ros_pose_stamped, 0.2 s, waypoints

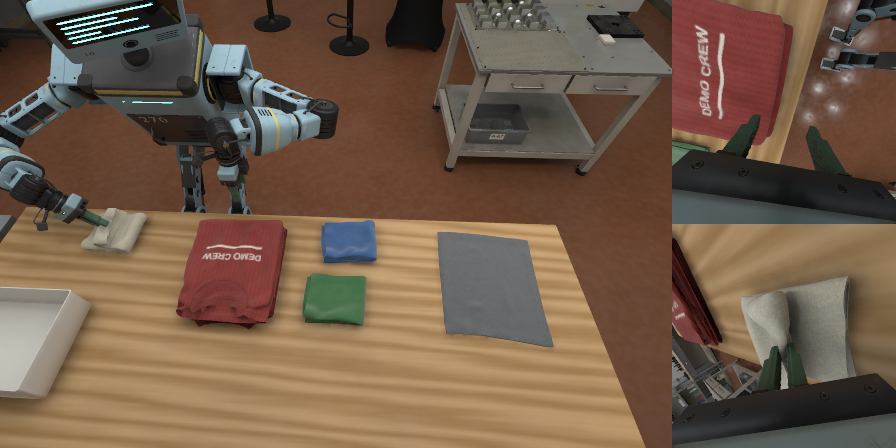R 449 -175 55, 0 62 -79, -1 -79 -62, 10. L 389 301 182, 0 0 -100, -100 0 0, 65. Base. Camera 1098 635 981, -59 -3 -81, -4 100 -1
right_pose: {position: {x: 0.4491, y: -0.1754, z: 0.0548}, orientation: {x: -0.945, y: 0.003, z: 0.003, w: 0.327}}
right_gripper: {position: 0.0096}
left_pose: {position: {x: 0.3892, y: 0.3007, z: 0.1816}, orientation: {x: -0.709, y: 0.706, z: 0.000, w: 0.002}}
left_gripper: {position: 0.0646}
base: {forward: 0.0000, left: 0.0000, turn_left: 0.000}

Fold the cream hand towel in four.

right_pose: {position: {x: 0.4490, y: -0.1847, z: 0.0448}, orientation: {x: -0.941, y: 0.006, z: 0.003, w: 0.337}}
right_gripper: {position: 0.0058}
left_pose: {position: {x: 0.3893, y: 0.3008, z: 0.1815}, orientation: {x: -0.709, y: 0.706, z: 0.001, w: 0.002}}
